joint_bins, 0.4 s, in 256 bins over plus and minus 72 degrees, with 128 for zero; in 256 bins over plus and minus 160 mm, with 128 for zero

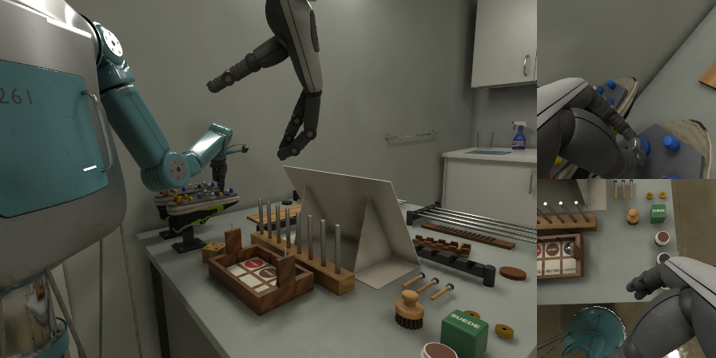R joints 84 18 -70 82 -84 95 -115, 412 -6 423, -72 23 -65, 69 19 -70, 96, tips 15 -12 123, 21 106 124, 4 106 125. L joints 18 11 71 97 -38 -85 41, 153 682 186, 0 0 -100, 51 -86 0, 5, tips 15 -32 124, 16 -60 126, 6 -43 74. Torso joints 478. Base. Camera 482 -394 416, -13 97 -18, 99 13 -4

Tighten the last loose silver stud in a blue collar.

128 128 128 128 128 128 128 255 128 128 128 128 128 128 128 128 128 114 127 130 138 160 135 95 0 129 116 124 130 139 123 128 128 125 128 128 128 128
